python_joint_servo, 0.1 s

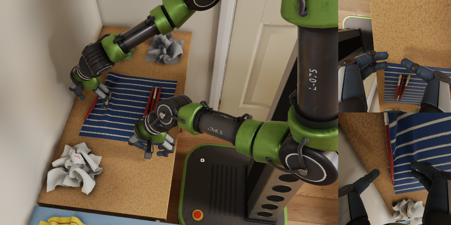R joints -25 17 50 -36 -37 -123, 552 -46 802, 0 0 -100, -99 15 0, 65, tips 0 -41 140, 12 41 143, -12 43 144. L joints -29 -25 96 -30 -38 -132, 310 132 816, -1 0 -100, 100 0 -1, 24, tips 0 21 129, 12 -20 131, -12 -20 131. Torso joints 803. Base. Camera 173 586 1697, 10 -56 -82, -99 -14 -3
right.servo_j([-0.432, 0.288, 0.872, -0.627, -0.648, -2.152])
right.gripper.move(0.065)
right.move_thumb(0.000, -0.041, 0.140)
right.move_index(0.012, 0.041, 0.143)
right.move_middle(-0.012, 0.043, 0.144)
left.servo_j([-0.513, -0.444, 1.673, -0.528, -0.672, -2.307])
left.gripper.move(0.024)
left.move_thumb(0.000, 0.021, 0.129)
left.move_index(0.012, -0.020, 0.131)
left.move_middle(-0.012, -0.020, 0.131)
torso.move(0.803)
base.move(0.000, 0.000, 0.000)

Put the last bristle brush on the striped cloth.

right.servo_j([-0.434, 0.301, 0.847, -0.639, -0.642, -2.133])
right.gripper.move(0.044)
right.move_thumb(0.000, -0.029, 0.130)
right.move_index(0.012, 0.028, 0.131)
right.move_middle(-0.012, 0.030, 0.131)
left.move_thumb(0.000, 0.021, 0.130)
